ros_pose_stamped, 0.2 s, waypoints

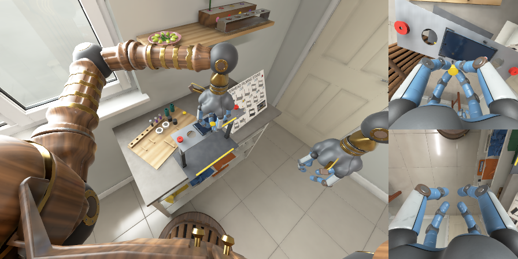R 426 -410 249, 0 0 -100, 100 2 0, 38, tips 0 -29 179, 28 0 179, 0 29 178, -28 0 179. L 515 18 334, 0 0 -100, 91 41 0, 19, tips 0 19 177, 19 -1 176, -1 -19 176, -19 1 176. Base. Camera 109 13 809, 60 13 -79, 21 -98 0
right_pose: {position: {x: 0.4258, y: -0.4098, z: 0.2488}, orientation: {x: 0.700, y: 0.714, z: 0.001, w: 0.001}}
right_gripper: {position: 0.0380}
right_thumb: {thumb_x: 0.0000, thumb_y: -0.0287, thumb_z: 0.1790}
right_index: {index_x: 0.0282, index_y: 0.0002, index_z: 0.1785}
right_middle: {middle_x: 0.0000, middle_y: 0.0288, middle_z: 0.1784}
right_ring: {ring_x: -0.0281, ring_y: 0.0001, ring_z: 0.1789}
left_pose: {position: {x: 0.5151, y: 0.0175, z: 0.3335}, orientation: {x: -0.544, y: -0.839, z: 0.000, w: 0.001}}
left_gripper: {position: 0.0188}
left_thumb: {thumb_x: 0.0000, thumb_y: 0.0192, thumb_z: 0.1765}
left_index: {index_x: 0.0194, index_y: -0.0011, index_z: 0.1758}
left_middle: {middle_x: -0.0013, middle_y: -0.0192, middle_z: 0.1761}
left_ring: {ring_x: -0.0189, ring_y: 0.0014, ring_z: 0.1763}
base: {forward: 0.0000, left: 0.0000, turn_left: 0.000}

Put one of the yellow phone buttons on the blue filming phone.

right_pose: {position: {x: 0.4259, y: -0.4096, z: 0.2488}, orientation: {x: 0.699, y: 0.715, z: 0.000, w: -0.001}}
right_gripper: {position: 0.0381}
right_thumb: {thumb_x: 0.0000, thumb_y: -0.0290, thumb_z: 0.1791}
right_index: {index_x: 0.0288, index_y: 0.0002, index_z: 0.1781}
right_middle: {middle_x: 0.0000, middle_y: 0.0283, middle_z: 0.1778}
right_ring: {ring_x: -0.0276, ring_y: 0.0001, ring_z: 0.1784}
left_pose: {position: {x: 0.5144, y: 0.0165, z: 0.3337}, orientation: {x: -0.541, y: -0.841, z: -0.002, w: 0.001}}
left_gripper: {position: 0.0037}
left_thumb: {thumb_x: 0.0010, thumb_y: -0.0049, thumb_z: 0.1606}
left_index: {index_x: -0.0161, index_y: -0.0038, index_z: 0.1500}
left_middle: {middle_x: -0.0019, middle_y: 0.0159, middle_z: 0.1517}
left_ring: {ring_x: 0.0155, ring_y: 0.0040, ring_z: 0.1511}
